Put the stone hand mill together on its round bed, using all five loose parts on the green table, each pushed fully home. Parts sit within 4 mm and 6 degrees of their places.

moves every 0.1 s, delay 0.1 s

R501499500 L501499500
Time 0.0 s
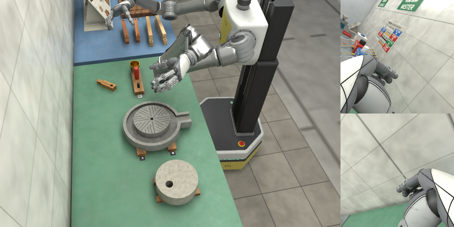C550 R442716580522533408403501477104t509490633i525612635m507613635r489613631e506754678 L490685450404524485488513598104t509510633i525388635m506387635r489387631e499744521

R501497500 L501497500
R501492500e500493498 L502492500e501496502
R501485500e500486499 L502485500e501489502
R502479500e499481499 L502479500e501483502
R502474501e498478499 L502475500e499478501
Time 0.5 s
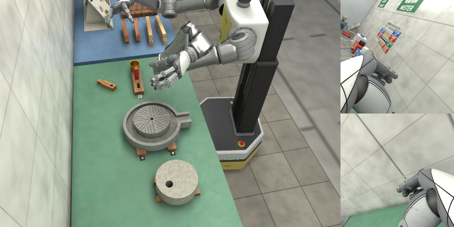C550 R442711580522532408403501477104t509490633i525612635m507613635r489613631e506750678 L490680450404524485488513598104t509510633i525388635m506387635r489387631e499740521

R501474501e498477498 L501475500e499478501
R501478500e499479498 L501478500e501482502
R501478500e500479498 L501478500e501482502
R502477500e499478498 L502477500e501481502
R502478500e500479499 L502478501e501482502
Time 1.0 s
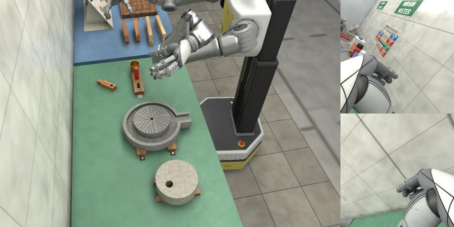C550 R442698581522533408403501477104t509490633i525612635m507613635r489613631e506738678 L490667450404524485488513598104t509510633i525388635m506387635r489387631e498728520

R501479500e499479498 L502478501e501482503
R501479500e499480498 L501478500e501482503
R501478500e499480498 L501479500e501482502
R501479500e499481498 L501480500e501483502
R502481500e500482498 L502481500e502485503
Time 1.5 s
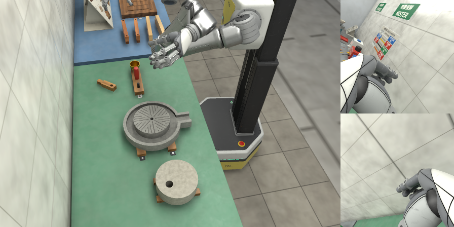C550 R442687581522533408403501477104t509490633i525612635m507613635r489613631e506726678 L490656450404524485488513598104t509510633i525388635m506387635r489387631e498716520

R502486500e502485498 L502486500e504490504
R501493500 L502493500
R501498500 L501498500
hold
hold
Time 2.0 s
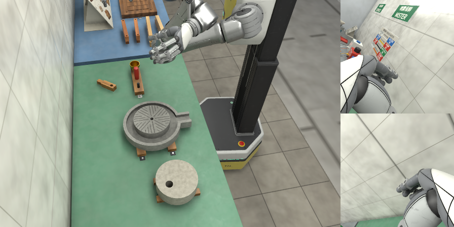C550 R442682580522533408403501477104t509490633i525612635m507613635r489613631e507720678 L490651450404524485488513598104t509510633i525388635m506387635r489387631e499711521

hold
hold
B500505505
B500514514
B500526525
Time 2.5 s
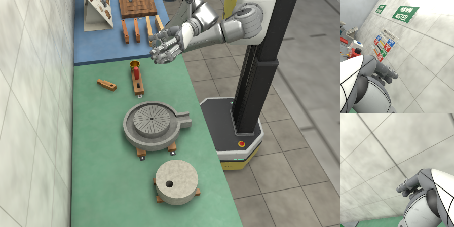C550 R442682578523532408403501476104t509490633i525612635m507613635r489613631e506720677 L491651449404524484486513598104t509510633i525388635m506387635r489387631e499711519

B499537536
B499547546
B498555554
B498560559
B497563562
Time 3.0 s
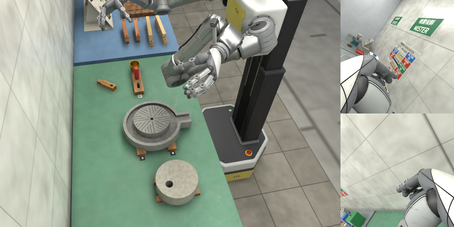C550 R448682525538533413408501461104t509490633i525612635m507613635r489613631e495720638 L518652405408524468470513595104t509510633i525388635m506387635r489387631e512711482

B497564563
B497563562
B498559558
B498552551
B499544544
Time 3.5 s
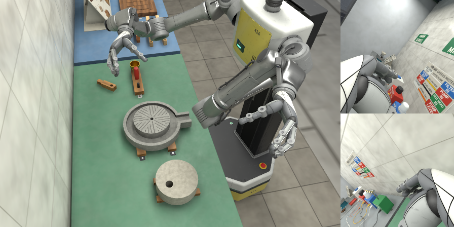C550 R471682456556533424420501441104t509490633i525612635m507613635r489613631e491720577 L566652355418524448450512586104t509510633i525388635m506387635r489387631e543710429

B499534534
B500523523
B500512512
hold
hold
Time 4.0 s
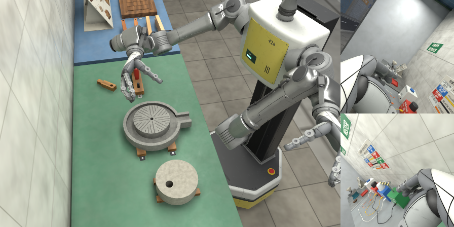C550 R484682430563533430426501433104t509490633i525612635m507613635r489613631e493720548 L589652339423524441442513580104t509510633i525388635m506387635r489387631e562710406

hold
hold
hold
hold
hold
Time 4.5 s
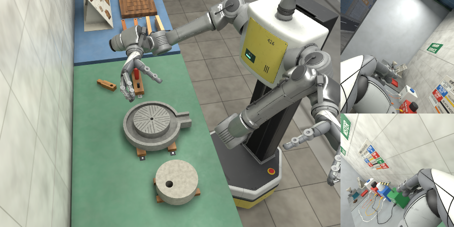C550 R484682431563533430425501433104t509490633i525612635m507613635r489613631e493720547 L588651339423524441442513580104t509510633i525388635m506387635r489387631e562710406

hold
hold
hold
Ri499500500m500497500
Ri497500500m499479497r499486501
Ri494500500m499449481r499458493
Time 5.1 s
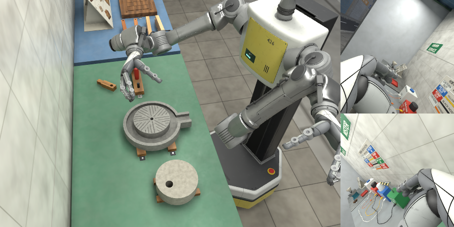C550 R484682431563533430425501433104t509490633i525612635m507612635r489613631e493720548 L588651340423524441442513580104t509510633i525388635m506387635r489387631e562710406

Ri493500499m500442455r500436464
Rm501462452r501451446
Rm501487468r502477455
Rm501499489
Rm500500496r501499493
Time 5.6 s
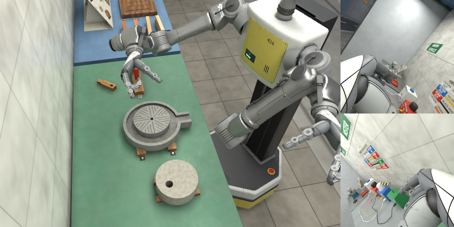C550 R484682431563533430425501433074t509490633i517612634m506547584r489544581e493720548 L588651340423524441442513580104t509510633i525388635m506387635r489387631e562710406

Rr500500495
hold
R502500501t500503501i499493502 L501500501499500500500
R506508501505502498500t501507501i500490502 L497509499495502496500
R511517502510503495500t502510501i500488501 L491519496490505491500
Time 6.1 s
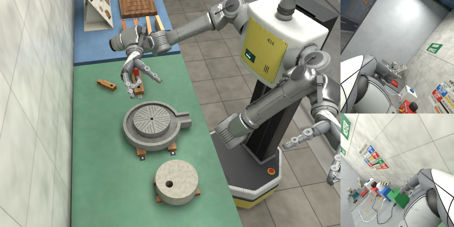C550 R484682431563533430425501433072t509490633i516611634m506548580r489543572e494720548 L588651340423524441442513580104t509510633i525388635m506387635r489387631e562711406

R514521502513503493500t502510500i500489500 L489524494487506489500
R514523501514504493500t502509500i500490500 L490525494486506489500e530556513
R514524501515504493500t502509500i500490500 L490524494486506490500e545562507
R514523502515504493500t502509500i500490500 L489524495486506490500e557562504
R513523503514504494500t502510500i500490500 L489525495487506489500e564557504
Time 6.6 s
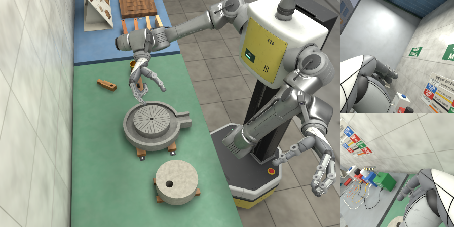C550 R490695432563541434423525442047t511506634i516592636m506548580r489543572e492717551 L582664337422526443456542579104t509510633i525388635m506387635r489387631e577737411

R512523504514505495500t502509500i500489500 L489525495487507489500e567549503
R510523506514506495500t502509500i500489500 L488525495486508490500e560540508
R509524508514507494500t501508500i500494500 L488525495486507490500e549530512
R507524510514507495500t501508500i500496500 L488524495486506490500e543523512
R505523511513508496500t500499500i500496499 L488524495486507489500e541519509
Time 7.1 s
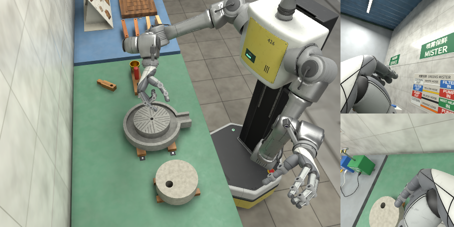C550 R496708434561550438421547460025t514520634i517576636m506547580r489543572e491714552 L575678333421529445476568569104t509510633i525388635m506387635r489387631e609761413

R503522513513509497500t500509498i501487497m500500498r500501498 L489525495486507489500e541515505
R502522514513510497500t500501500i499500500m500499500r500501500 L489525495487507490500e543511502
R501522515512510497500t500503500i499500500m500500501 L488524495487506490500
R500522516512510498500i499506501r500500501 L488524495486506489500
R498522517512511499500 L488524495486507489500
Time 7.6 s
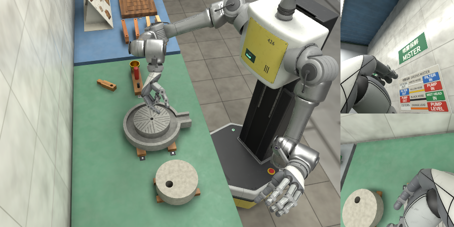C550 R497722441554560441421560487017t515526634i516571635m507547580r489544571e490712554 L568691330422532447500586551104t509510633i525388635m506387635r489387631e631768415

R498520518511511499500 L488524495487507489500
R498520519511511499500 L488524495487507489500
R497519520511512500500i500501500e500500502 L487523495487507489500
R496518521511513501500e500500502 L486523497488508488500
R495517523510513501500e500499504 L484524499490509487500
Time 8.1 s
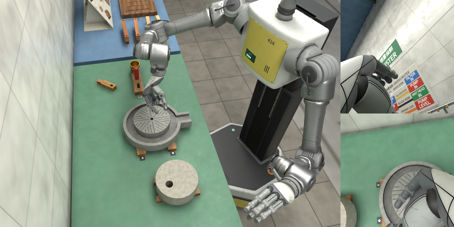C550 R495734451543571444423561518018t515526634i516574635m507547581r489544571e490711557 L561705327422535448524593526104t509510633i525388635m506387635r489387631e654765408

R494515524510513502500e500499506 L482523501494510487500
R494514525509513502500e498493508 L480521504499511486500
R492513527509513503500e495484511 L480518507503512486500
R491513528508513504500e495481511 L480515509506511486500
R492511527508513504500e494477510 L480511511509510487500
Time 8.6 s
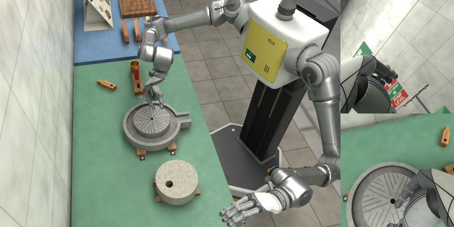C550 R491744464526581448429553547018t515526634i516574635m507547581r489544571e489708562 L550719328424550459550586512104t509510633i525388635m506387635r489387631e670750392

R492511528508514504500e494475509 L481509512510510488500
R491510528508514504500e496481507 L481508512512510488500
R491510528508513504500e497482506 L481506512512509488500
R492509529507513505500e497478505 L482506512512509488500
R492507530507513506500e497480505 L482507512512509488500
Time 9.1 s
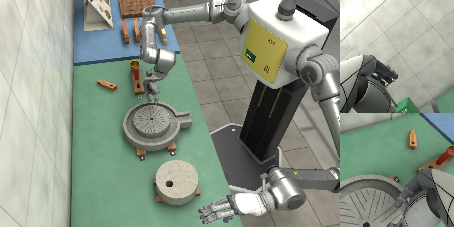C550 R485751479507590456441539571018t515526634i516574635m507547581r489544571e486697567 L540726335433572484571569516104t509510633i525388635m506387635r489387631e671729375

R492505531507513506500e498482504 L482506512513508489500
R492504531506514506500e498479504 L482506512513508489500
R492502531506514507500e498478503 L481506512512509489500
R493500532506513508500e499482503 L481507512512509488500
R493499532505512509500e499480505 L481507512512509488500
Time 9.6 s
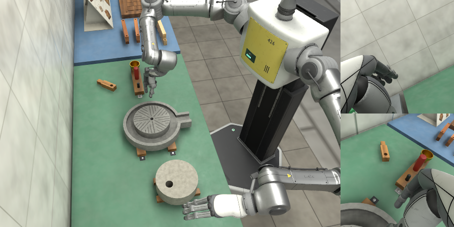C550 R479754496485593467458524587018t515526634i516574635m507547581r489544571e485685571 L530732342449585513586548517104t509510633i525388635m506387635r489387631e661710364

R493499533505512509500e499477502 L481507512512509489500
R493498533505513509500e500477499 L480507513512508489500
R493498532505513509500e500480499 L480508513512508489500
R493500532505513508500e500483498 L481509512511508489500
R492503532505513508500e500488498 L481511512511508489500
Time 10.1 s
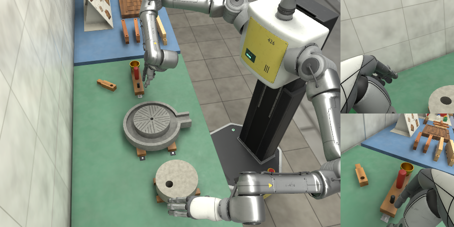C550 R474753514462591482477510597018t515526634i516574635m507547581r489544571e486673573 L520738349473587540596525511104t509510633i525388635m506387635r489387631e640708361

R490511531505512509500e499496495 L480512513511508489500
R488521528504511508500 L481516515511508489500
R488530518503507505500 L483524516510508490500
R490537508502503502500 L487533517508506492500
R492533502 L494533514504503495500
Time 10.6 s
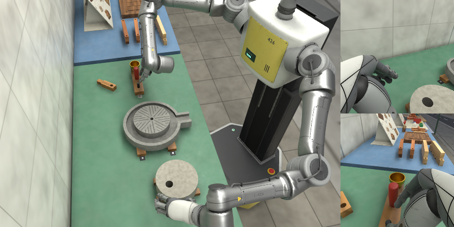C550 R468762530448585497496501600018t515526634i516574635m507547581r489544571e485674573 L511747357498579561600504498104t509510633i525388635m506387635r489387631e614709365

R495524501 L500527509
R499512501 L503515505
hold
L501499501
L500499501500500500500
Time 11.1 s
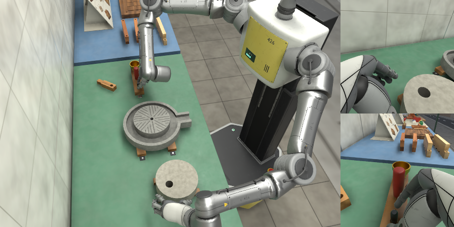C550 R465774530447585499497500600018t515526634i516574635m507547581r489544571e485681570 L509759362503577564600500495104t509510633i525388635m506387635r489387631e609714369

R500500500
hold
hold
hold
R501498501 L502498501
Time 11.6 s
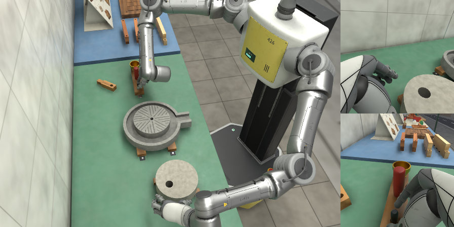C550 R465774530447585498497500600018t515526634i516574635m507547581r489544571e485681570 L509759362503577564600500495104t509510633i525388635m506387635r489387631e609713369

R502498501 L503497501
hold
hold
L501499502
hold
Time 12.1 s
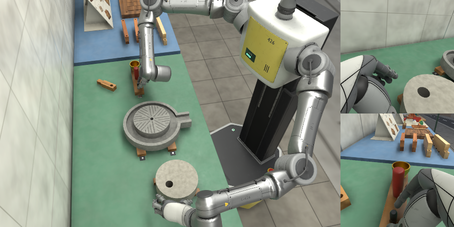C550 R465773530447585498497500600018t515526634i516574635m507547581r489544571e485681570 L510759362503577564600500495104t509510633i525388635m506387635r489387631e609713369

Rt501502500i500498500
R500499500t501504500i500496500
R500500500t501504500i500496500
R500500501t501504500i500496500
Rt501503500i500496500
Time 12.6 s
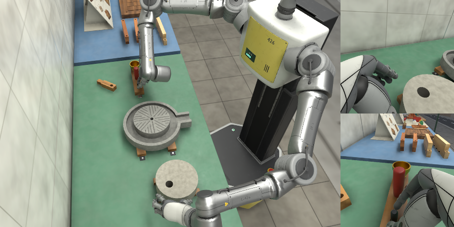C550 R465774530447585498497500600012t515530634i517571635m507547580r489544571e485681570 L510759362503577564600500495104t509510633i525388635m506387635r489387631e609714369

Rt501503500i500496500
Rt500503500i500495500
Rt500503500i500495500
Rt500503500i500495500
Rt501503500i501495500
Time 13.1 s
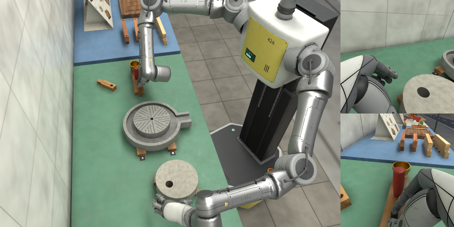C550 R465774530447585498497500600005t516535634i517564636m507547580r489544571e485681570 L510759362503577564600500495104t509510633i525388635m506387635r489387631e609714369

Rt500499500i500499500
Rt500505499i501495498m500500499r500500499
Rt501510497i502490496m500500496r500500497
Rt501513496i502488496
Rt501512496m500500497r500500497
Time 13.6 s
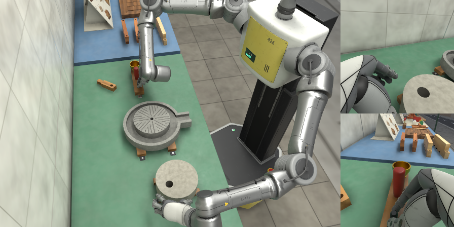C550 R465774530447585498497500600002t516536634i518561635m507547578r489544569e485681570 L510759362503577564600500495104t509510633i525388635m506387635r489387631e609714369

Rt501512496m500500497r500500497
Rt501512497i502488496m500500497r500500497
R501496500t501512497m500500497r500500497
R501488500t501512497m500500497r500501497
R501479501
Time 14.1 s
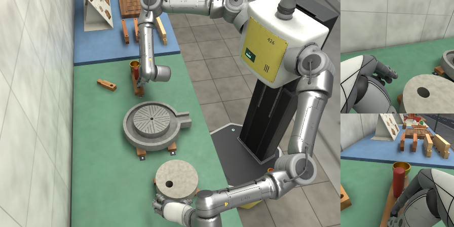C550 R465773530448585498497500600002t516537634i518561636m507548573r489544565e485681570 L509759362503577564600500495104t509510633i525388635m506387635r489387631e609714369

R501469501t501512496m500500497r500501497
R501461501
R500454501500501500500t501512496m500500497r500501498
R500450501e504462503
R501448500e506455500
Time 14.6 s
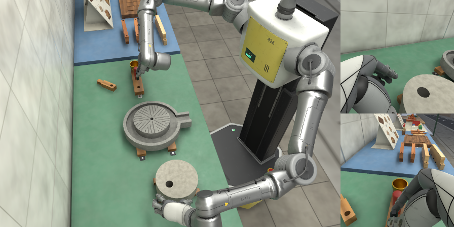C550 R465753530448585498497500600002t516537634i518562636m507548569r489546561e486670575 L510759362503577564600500495104t509510633i525388635m506387635r489387631e610714369

R503449496500499500500e508455498
R505454486500495500500e508457489
R509465474500491500500e504468480
R512484462501487500500e498486469
R514500456501484501500e494499461
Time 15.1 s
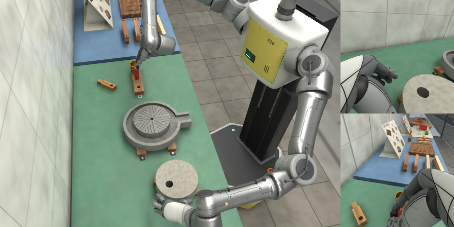C550 R468730522448585492487501599002t516537634i518562636m507548569r489546561e490647572 L510759362503577564600500495104t509510633i525388635m506387635r489387631e610714369

R515509454500483501500e494505459
R515511454499484500500
R515511455499484500500
R515511455500483500500
R515512455500483500500
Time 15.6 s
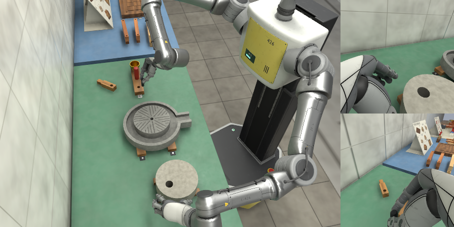C550 R475735495452585477457500590002t516537634i518562636m507548569r489546561e487649551 L510759362503577564600500495104t509510633i525388635m506387635r489387631e610714369

R515512455499483500500
R514512455499483500500
R513513457499484500500
R512514463499485500500
R509516472499488500500e504511477
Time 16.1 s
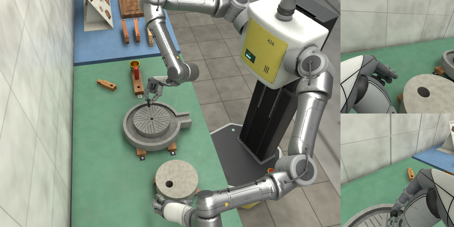C550 R483743470461585464432499573002t516537634i518562636m507548569r489546561e488654531 L510759362503577564600500495104t509510633i525388635m506387635r489387631e610714369

R505517486
R501515497499498500500
R500509501
hold
R501499502
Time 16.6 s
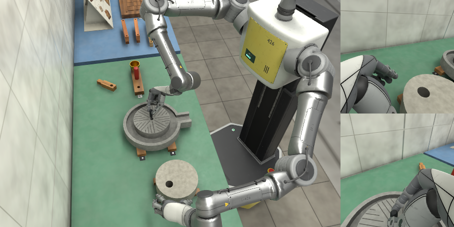C550 R485750463464585461426500567002t516537634i518562636m507548569r489546561e489659524 L510759362503577564600500495104t509510633i525388635m506387635r489387631e610714369

hold
hold
hold
R500499502
hold
R500499502
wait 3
R501501502
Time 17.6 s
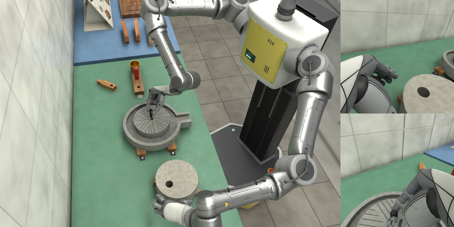C550 R485750464464585461426500567002t516537634i518562636m507548569r489546561e489659525 L510759362503577564600500495104t509510633i525388635m506387635r489387631e610714369

R501503502
R501504502501500500500
R501504501
R501504501
R501504502
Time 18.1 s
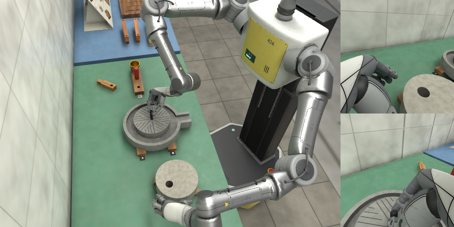C550 R485752464464585461426499567002t516537634i518562636m507548569r489546561e489660524 L510759362503577564600500495104t509510633i525388635m506387635r489387631e610714369

R501504502
R501504502t503512496m500501499r500501499
R500504502t503512496
R500504501t504511497
R501504501t504511497
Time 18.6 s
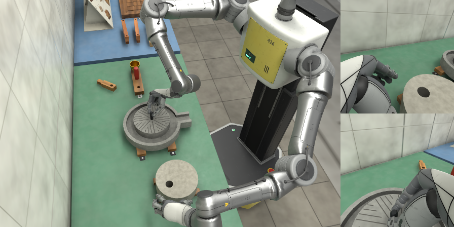C550 R485755464464585461426499567002t516537634i518562636m507549568r489547560e489662523 L510759362503577564600500495104t509510633i525388635m506387635r489387631e610714369

R501504502t504511497
R501504502t504512496
R500504501t504512496
R500504501t504512497
R501504502t504511497
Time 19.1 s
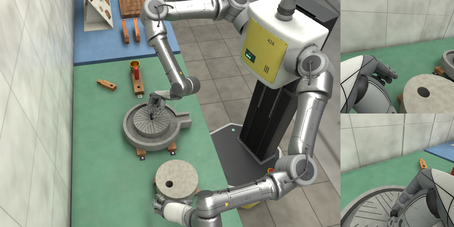C550 R485758464464585461426499567002t516537634i518562636m507549568r489547560e489664522 L510759362503577564600500495104t509510633i525388635m506387635r489387631e610714369

R501504502t504511497
R500504501t504512496
R500504501t504512496
R500504502t504512496
R501502502t504511497
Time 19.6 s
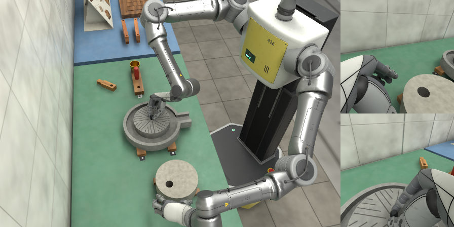C550 R485760464464585461426499567002t516537634i518562636m507549568r489547560e489666522 L510759362503577564600500495104t509510633i525388635m506387635r489387631e610714369

Rt504511497
R500501501t504511497
Rt504512497
Rt504510497i501489496
R501500501t502505499i500495499
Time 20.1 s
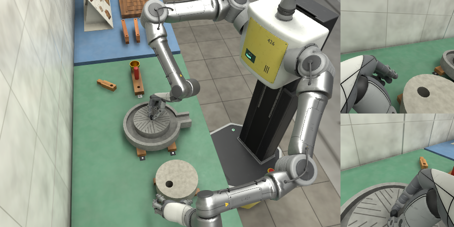C550 R485761464464585461426499567002t516537634i518562636m507549568r489547560e489667522 L510759362503577564600500495104t509510633i525388635m506387635r489387631e610714369

R500499501t500499500i501500500
Ri501500500
Rt500499500i500501500
hold
Rt500498500i500502500
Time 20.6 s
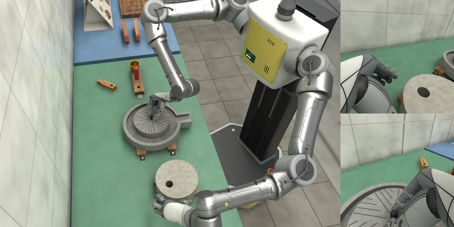C550 R485761464464585461426499567005t516535634i518563636m507549568r489547560e489667522 L510759362503577564600500495104t509510633i525388635m506387635r489387631e610714369

R501499502t499494500i499507499m500500502r500499502
Rt499492500i499510499r500498505
R501494502t499494500m500498507r500499506
R503487504t500498500i499504500m500497507r500499506
R504480505t500501500m500499508r500499505
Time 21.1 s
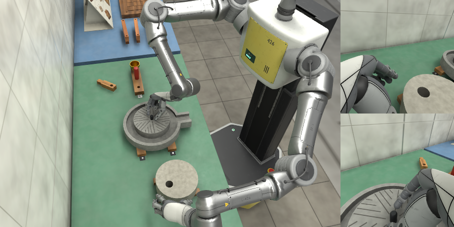C550 R485759464464585461426499567017t515527634i517573635m507547573r489545565e489666522 L510759362503577564600500495104t509510633i525388635m506387635r489387631e610714369

R505476506t500501500m500499504r500498504
R505476507m500500502r500499503
R504479506m500501502
R503487504
hold
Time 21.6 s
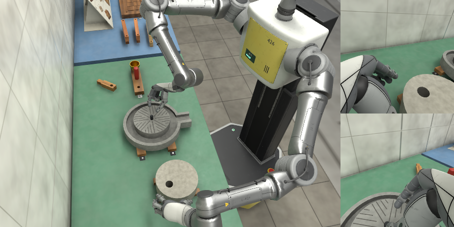C550 R488747467464585461426499567016t515528634i517574635m507546579r489544571e489658526 L510759362503577564600500495104t509510633i525388635m506387635r489387631e610714369

hold
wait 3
R501499501t499494501i500507502m499501505r500499503
Rt497482503i502520503m498508530r500497518
Rt495470501i505530501m498535550r498518548
Rt495470498i507528498m497559545r498554555
